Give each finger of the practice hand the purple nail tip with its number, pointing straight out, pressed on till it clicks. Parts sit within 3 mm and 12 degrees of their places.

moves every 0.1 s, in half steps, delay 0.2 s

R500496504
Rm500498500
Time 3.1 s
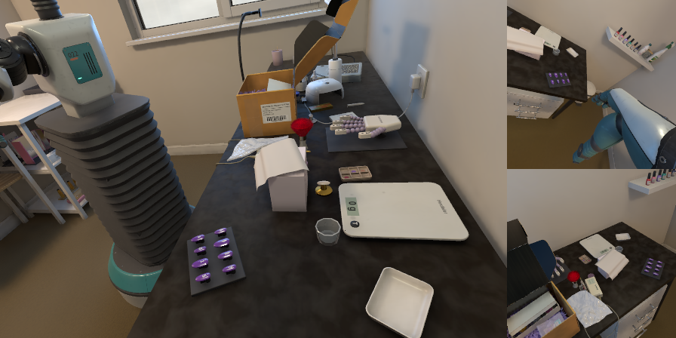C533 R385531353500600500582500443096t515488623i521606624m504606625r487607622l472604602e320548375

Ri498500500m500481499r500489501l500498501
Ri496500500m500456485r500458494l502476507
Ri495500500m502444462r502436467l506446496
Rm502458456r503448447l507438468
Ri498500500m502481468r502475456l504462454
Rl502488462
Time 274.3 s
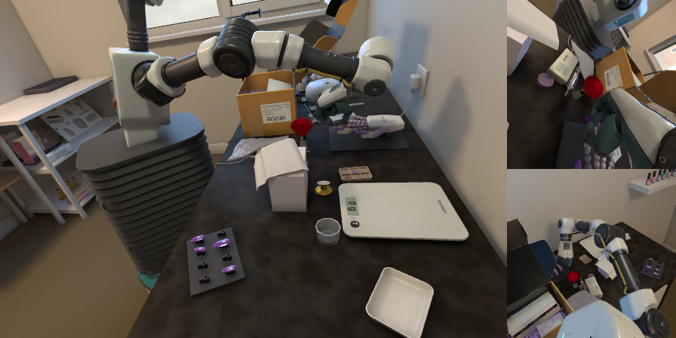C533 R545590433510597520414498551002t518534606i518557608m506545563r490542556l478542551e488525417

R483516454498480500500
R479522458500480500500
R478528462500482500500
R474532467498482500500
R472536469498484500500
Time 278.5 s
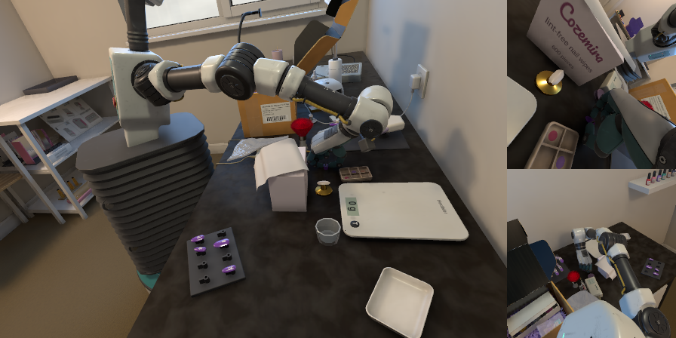C533 R535611415503597524403498523008t518530607i518561608m506545563r490542556l478542551e487536413

Rr500498503
Rr500500502
R496494502498500500500m500500501
R496494504490498501500r500501501
R497492506480498504500m500500502r500500502l500499501
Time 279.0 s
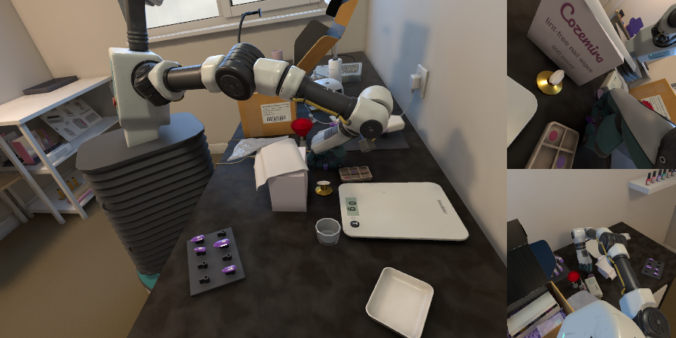C533 R535611415503597524403498523008t518531606i518563608m506544569r490540560l479540556e487536413

R497492506470498505500m500500503l500499502
R497492506465500508500r500500502l500499502
R497492506463500508500m500500502r500500502l500500502
R497494506461500508500m500500502r500500502
R498496504461500508500m500500502r500500502l500500502
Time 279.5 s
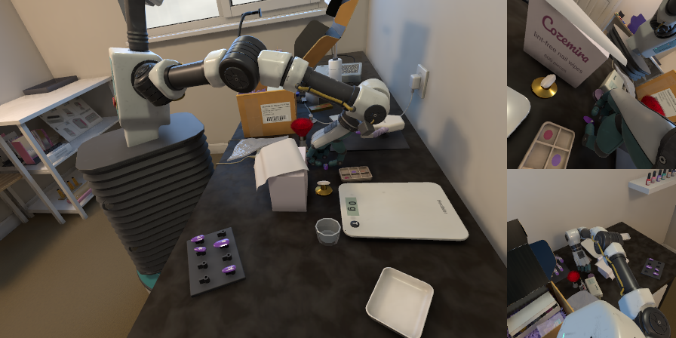C533 R535610415499600502402498522008t518531606i518564608m506543572r490540563l478539558e489533417

R499498506461500510500r500500502
R499496506463500510500
R497496506463498508500
R496496504467498508500l501500500
R496498504471500507500
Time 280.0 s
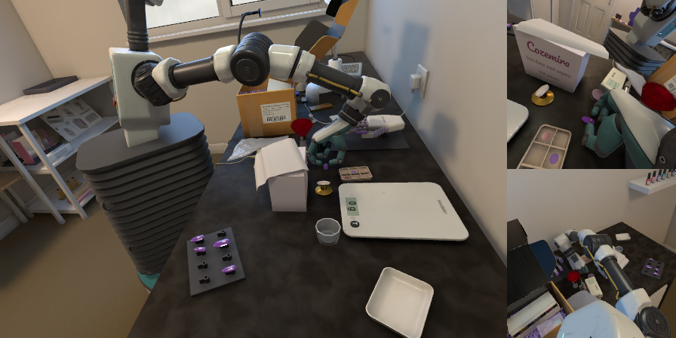C533 R536610415491594466402498522008t518531606i518564608m506543574r490540566l478539560e495533429

R496500502474500505500
R496500504478500504500
R496498502486500504500
hold
R496498500
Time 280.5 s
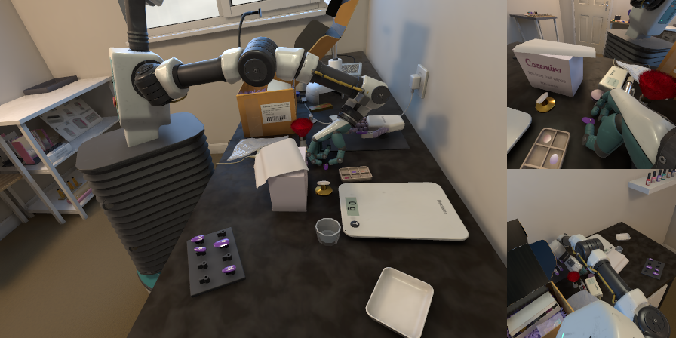C533 R536611415486584447403498522008t518531606i518564608m506543574r490540566l479539560e498537436

R496498500
hold
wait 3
Rt500505500i501494500
R496494498
Ri501494499
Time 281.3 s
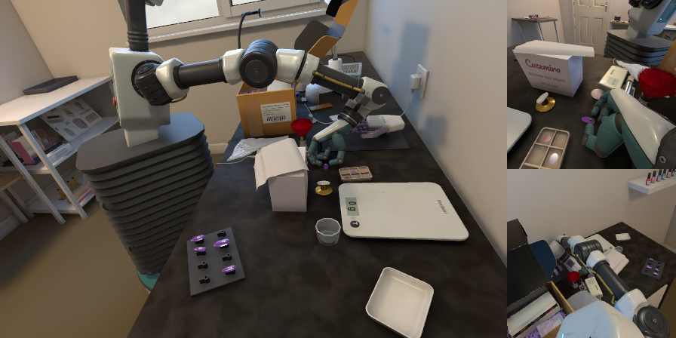C533 R536611415486584447403498522008t518531606i518564608m506543574r490540566l479539560e498538437

Ri501494499
Rt500498499i500498499
Rt500501498i500496498m500500498r500501498l500500498
Rt500502497m500500497r500500497l500500497
Rt501505498i501496498m500500497
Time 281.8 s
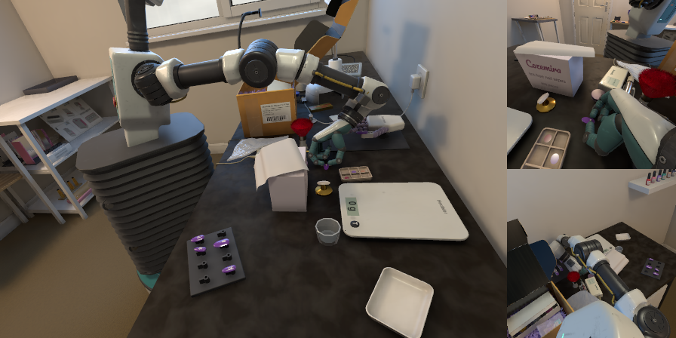C533 R536611415486584447403498522002t518534607i519557609m506543574r490540566l479539560e498538436

Rt500504498m500500497r500500497l501500497
Rm500500497r500500497
Rm500500497l501501498
Rm500500497r500500497l500500498
hold
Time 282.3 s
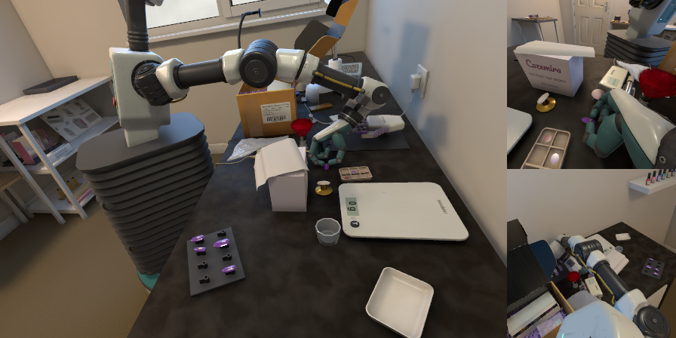C533 R536611415486584447403498522002t518534606i519557608m506543569r490540561l479539556e498538436

Rt500504498m500500497r500501498l500500498
Rt500505498l500501498
R496492500m500501498r500501498
R496488500i501495498m500501498r499501498
R494484503504500498500
R494482503506500497500r499501499l500501499
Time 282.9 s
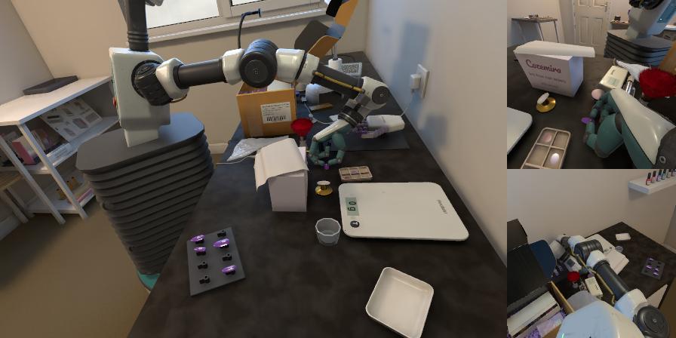C533 R536610415486584447403498522002t517534606i519557608m506544565r490541557l479540552e498537436

R496480502510502497500
R498480502514504496500
R498478502519506494500
R498478502525508493500
R500478504529508491500
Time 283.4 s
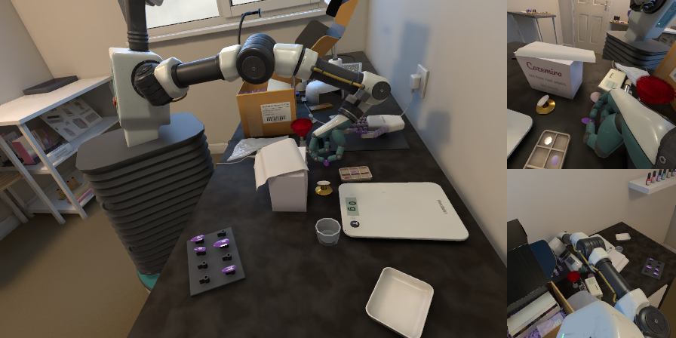C533 R536607415487588455403498524002t517534607i519557609m506544563r490542556l478541551e496533432

R500482504527508491500
R498486504521508494500
R498490502519508494500
R498490502519506494500
R498488504525508491500
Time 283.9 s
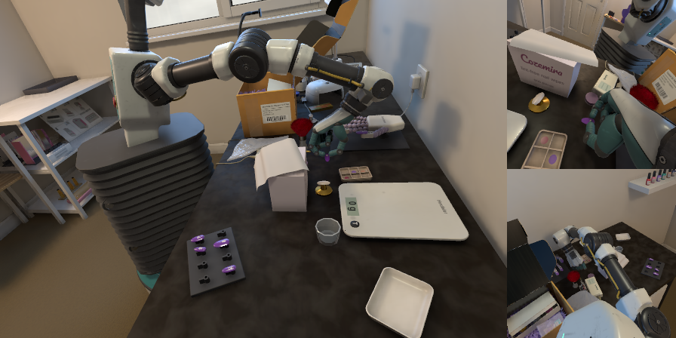C533 R537604417491596474404499530002t517534607i519557609m506544563r490542556l478541551e494531427

R501486506531512489500
R502488504535514486500t502505497m500501499r500501499
R504490504534514484500
R507492505534514484500
R509492507532514484500
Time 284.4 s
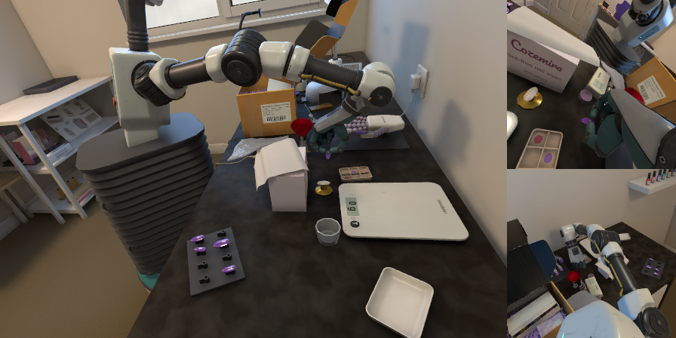C533 R538602418497600498407498537002t517534607i519557609m506545563r490542556l478541551e490530419

R511492505532514482500
R511494507532514482500
R511494505532514482500
R513496505530514483500
R513496505528514481500
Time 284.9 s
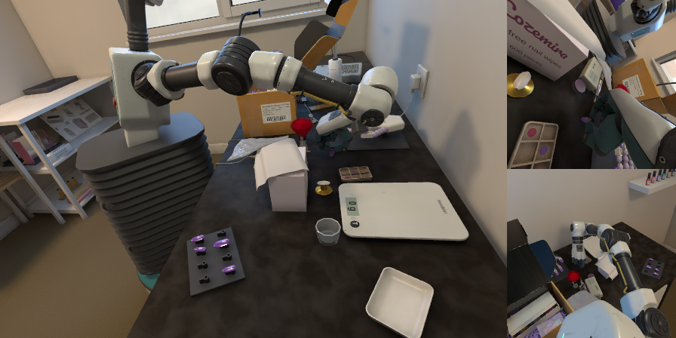C533 R542601421514595529413498549002t519534606i519557609m506545563r490543556l478541551e485533410

R513498505526514481500
R515500504526514481500
R517504504526514481500
R519506504524512481500
R519506504522512481500
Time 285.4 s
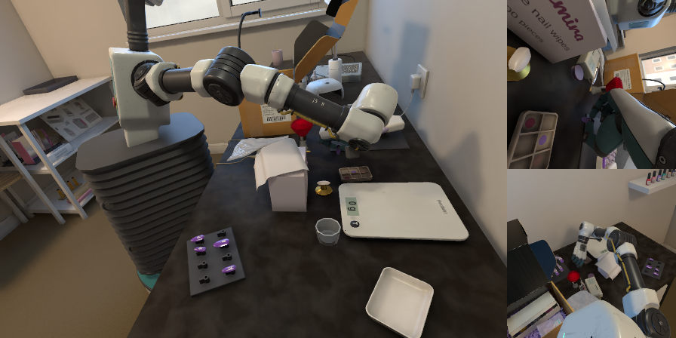C533 R548601422533582547419498559002t519534606i519557609m506545562r490543556l478541551e481537404

R521506504520514482500
R519508504520512482500
R510504501513508489500
hold
R496494502
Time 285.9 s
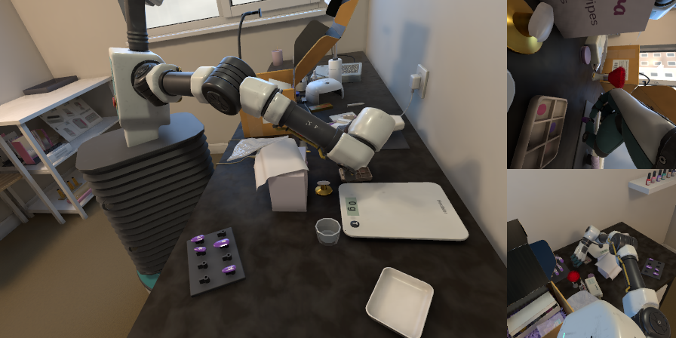C533 R554603423548567556425498566002t519534606i519557609m506545562r490543556l478541551e481540403

R494496503500500498500
hold
hold
hold
hold
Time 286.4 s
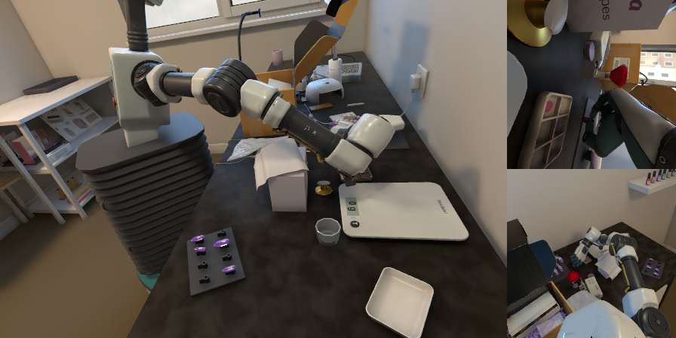C533 R555604423551564557426499567002t519534606i519557609m506545562r490543556l478541551e481541403

R494494503
hold
hold
R494494503
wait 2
R494500501
R494506501
R494508503
R494506503
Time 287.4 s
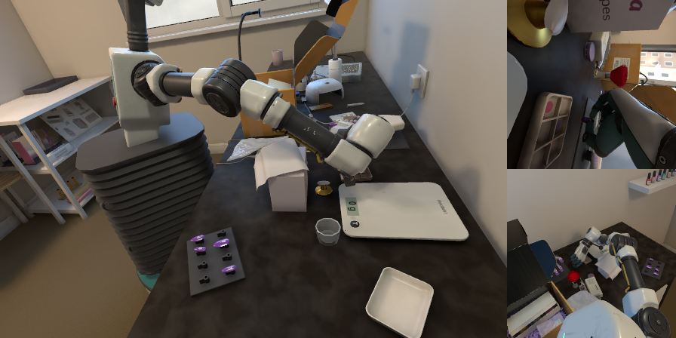C533 R555604423551564557426498567002t519534606i519557609m506545562r490543556l478541551e481541403

hold
R494498501
R494498499
R492498499
R490496499
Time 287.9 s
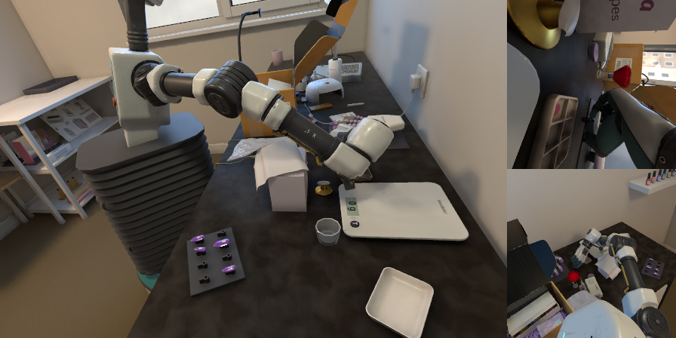C533 R554606423551564557426498567002t519534606i519557609m506545562r490543556l478541551e481542404

R490496497t499504498i500495497
R490496497
R492496497
R492496499
hold
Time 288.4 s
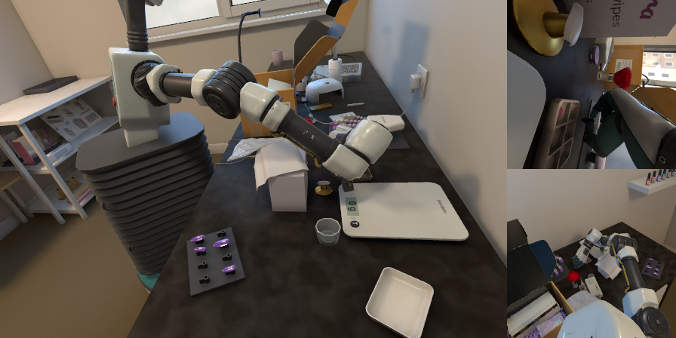C533 R553606422551564557426499567003t518534606i518557609m506545562r490543556l478541551e480542403

hold
hold
hold
R494496501
R492496499498500502500
R490496497
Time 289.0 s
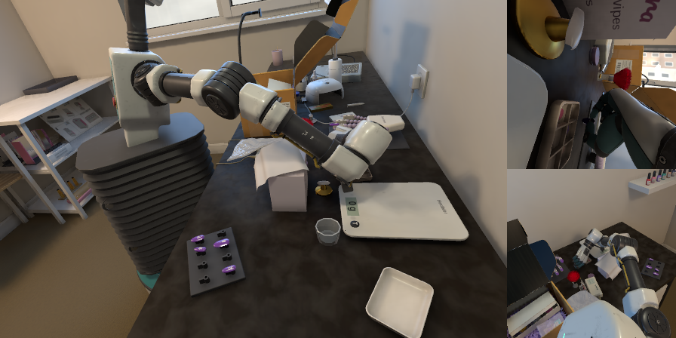C533 R553606422551564557426498567003t518534606i518557609m506545562r490543556l478541551e480542403

R490496497
R490498497498500500500
R490498497
R490498497498500502500
R490498497
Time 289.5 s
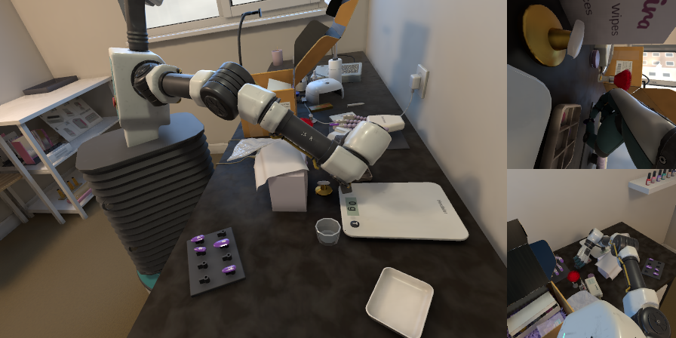C533 R552607420550566556426499567003t518534606i518557608m506545562r490543556l478541551e479542402

R492500497
R492500499498500500500
R492498501
hold
hold
